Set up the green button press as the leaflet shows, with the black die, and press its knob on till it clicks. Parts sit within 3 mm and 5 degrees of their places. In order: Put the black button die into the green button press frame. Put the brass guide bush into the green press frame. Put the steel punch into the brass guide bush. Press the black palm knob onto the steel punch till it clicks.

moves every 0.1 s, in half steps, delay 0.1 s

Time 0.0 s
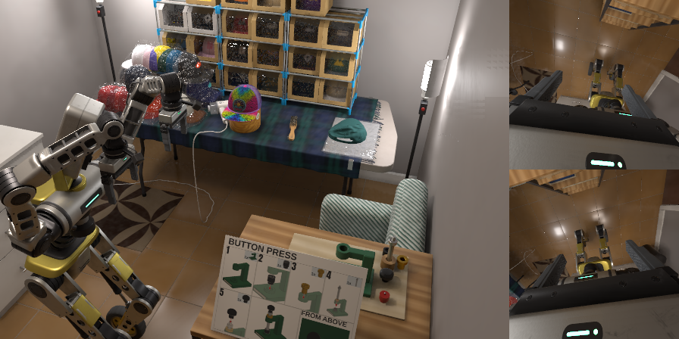C535 R406709520500600500468500405110e347682489 L434712592500600500468500405110e398689645

hold
R500494500 L500494500
R500480500e500482500 L500480500e500482500
R500466500e500464500 L500464500e500464500
R500454500e501456501 L500454500e499456499
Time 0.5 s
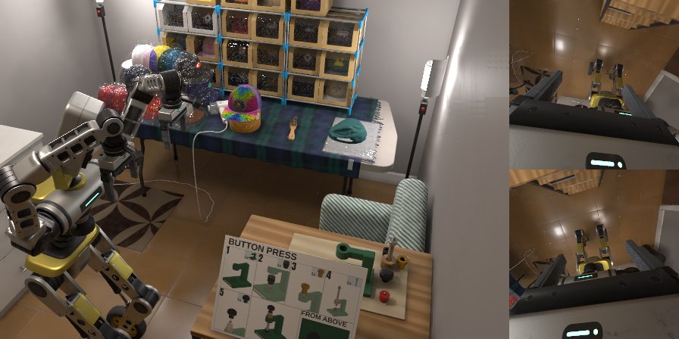C535 R406706520500600500468500405110e347680489 L434708592500600500468500405110e398688645

R500450500e503458503 L500452500e499456496
R500454500e501460501 L500454500e500458497
R500466500e499460499 L500466500e500462503
R500482500e496468496 L500482500e501470507
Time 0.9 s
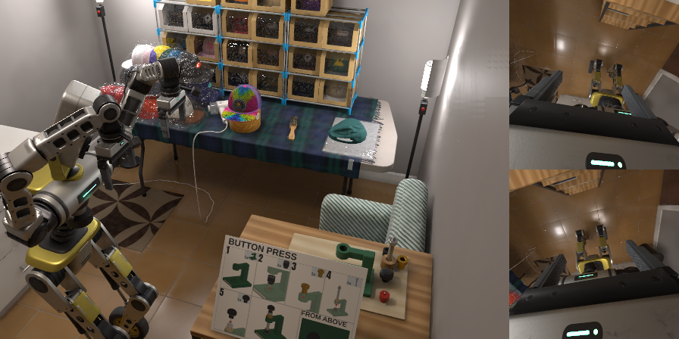C535 R406696520500600500468500405110e347671489 L434698592500600500468500405110e398678644

hold
hold
hold
hold
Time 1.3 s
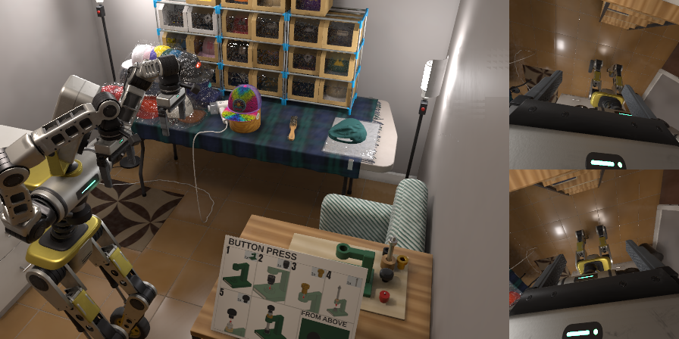C535 R406694520500600500467500405110e347667489 L434697592500600500468500405110e398674645

hold
B501500502
B503500507
B505500514
B507500522
